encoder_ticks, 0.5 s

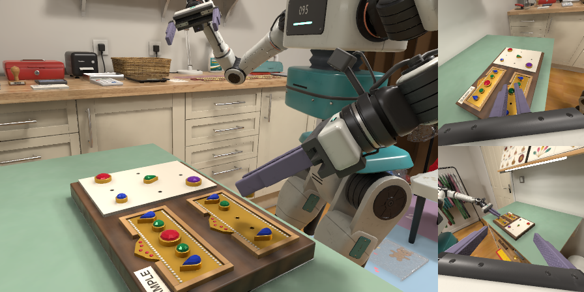R joints 31 45 4 120 -71 85 -8, 411 -151 328, 22 90 -39, 89 -35 -30, 128. L joints 54 106 -85 112 -23 27 -87, 413 400 102, 62 -51 -60, -63 -77 0, 18. Torso joints 349. Base. Camera 572 832 300, -24 -93 -29, -97 24 3
2400,2564,2095,3411,1238,3010,1955,128,2661,3255,1080,3326,1784,2355,1054,18,349,0,0,2048

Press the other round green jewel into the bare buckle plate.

2400,2565,2094,3412,1237,3010,1956,128,2679,3259,1041,3303,1819,2365,1005,0,349,0,0,2048
